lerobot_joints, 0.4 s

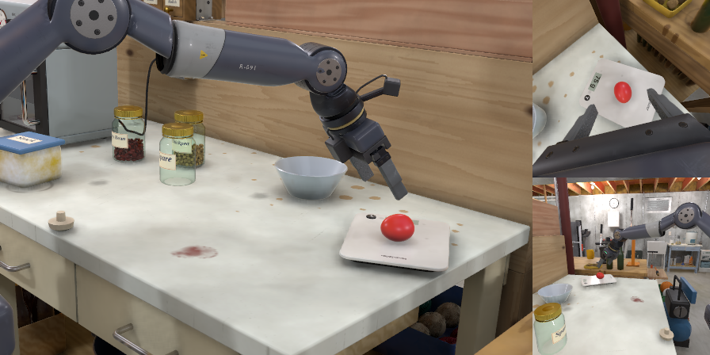R joints -73 61 37 0 47 0, 280 730 125, 16 54 -82, 96 -29 0, 92. Torso joints 431. Camera 1008 -115 455, -74 61 -29, 63 78 4
{"j1.pos": -73.2, "j2.pos": 61.5, "j3.pos": 36.6, "j4.pos": 0.2, "j5.pos": 47.2, "j6.pos": -0.3, "grip.pos": 84, "t1.pos": 431.5}

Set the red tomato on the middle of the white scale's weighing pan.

{"j1.pos": -73.2, "j2.pos": 57.8, "j3.pos": 39.8, "j4.pos": 0.2, "j5.pos": 47.8, "j6.pos": -0.3, "grip.pos": 84, "t1.pos": 431.4}
